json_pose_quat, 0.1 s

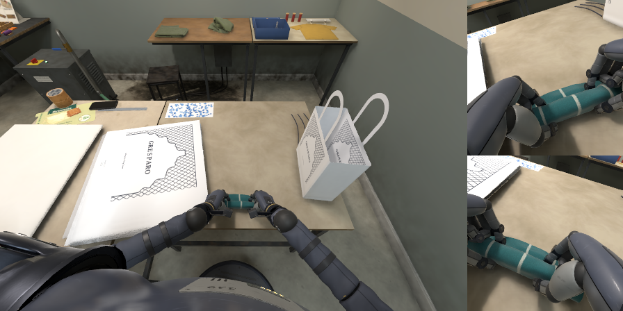R 416 1 15, -1 42 -91, 98 17 7, 7, tips 17 29 124, 16 58 125, 6 45 63, -10 42 56, -22 42 51. L 400 90 15, 13 -41 -90, -98 -17 -6, 8, tips 17 -29 124, 16 -59 125, 7 -45 63, -10 -43 56, -22 -42 51. Base. Camera 121 14 742, 59 12 -80, 19 -98 0
{"right": {"position": [0.416, 0.001, 0.015], "rotation": [0.142, -0.623, -0.752, -0.162], "gripper": 0.007, "thumb": [0.017, 0.029, 0.124], "index": [0.016, 0.058, 0.125], "middle": [0.006, 0.045, 0.063], "ring": [-0.010, 0.042, 0.056], "little": [-0.022, 0.042, 0.051]}, "left": {"position": [0.400, 0.090, 0.015], "rotation": [0.117, 0.742, -0.634, 0.186], "gripper": 0.008, "thumb": [0.017, -0.029, 0.124], "index": [0.016, -0.059, 0.125], "middle": [0.007, -0.045, 0.063], "ring": [-0.010, -0.043, 0.056], "little": [-0.022, -0.042, 0.051]}, "base": [0.000, 0.000, 0.000]}

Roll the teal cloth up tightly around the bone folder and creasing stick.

{"right": {"position": [0.418, 0.002, 0.015], "rotation": [0.161, -0.627, -0.748, -0.145], "gripper": 0.000, "thumb": [0.016, 0.039, 0.121], "index": [0.017, 0.049, 0.122]}, "left": {"position": [0.402, 0.092, 0.015], "rotation": [0.134, 0.746, -0.630, 0.166], "gripper": 0.000, "thumb": [0.016, -0.039, 0.121], "index": [0.017, -0.050, 0.122]}}
